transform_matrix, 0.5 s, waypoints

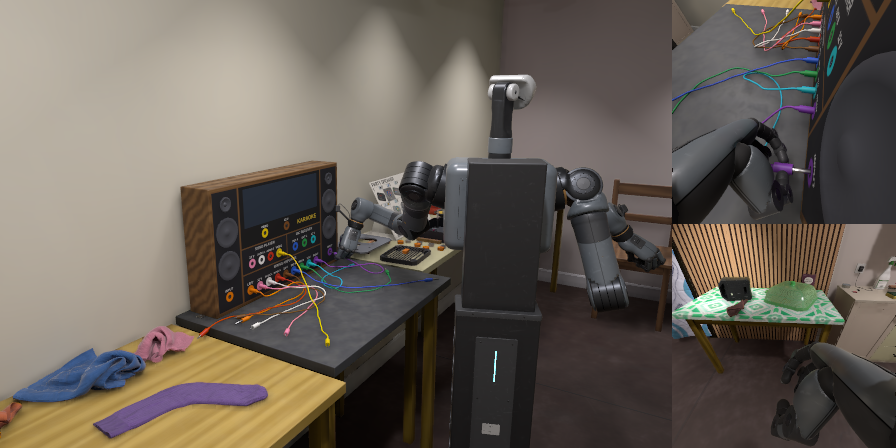R 309 -498 136, 48 -24 -84, -61 -78 -13, 10, tips 17 28 107, 26 65 109, 6 44 75, -13 40 67. L 545 557 42, 35 49 -80, 87 14 47, 0, tips 16 -35 108, 25 -58 109, 6 -45 63, -14 -43 56. Base. Camera -1494 157 702, 95 19 -25, 19 -98 -1
right matrix: 0.623 -0.614 0.484 0.309 -0.581 -0.778 -0.239 -0.498 0.524 -0.132 -0.842 0.136; gripper: 0.010; thumb: 0.017 0.028 0.107; index: 0.026 0.065 0.109; middle: 0.006 0.044 0.075; ring: -0.013 0.040 0.067
left matrix: -0.339 0.872 0.353 0.545 0.861 0.137 0.490 0.557 0.379 0.470 -0.797 0.042; gripper: 0.000; thumb: 0.016 -0.035 0.108; index: 0.025 -0.058 0.109; middle: 0.006 -0.045 0.063; ring: -0.014 -0.043 0.056
base: 0.000 0.000 0.000

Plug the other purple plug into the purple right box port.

right matrix: 0.623 -0.614 0.484 0.309 -0.580 -0.778 -0.239 -0.497 0.524 -0.132 -0.841 0.136; thumb: 0.018 0.027 0.108; ring: -0.013 0.040 0.068
left matrix: -0.341 0.872 0.351 0.544 0.860 0.138 0.491 0.560 0.380 0.470 -0.797 0.048; thumb: 0.018 -0.043 0.105; index: 0.024 -0.050 0.105; ring: -0.013 -0.042 0.057
base: 0.000 0.000 0.001
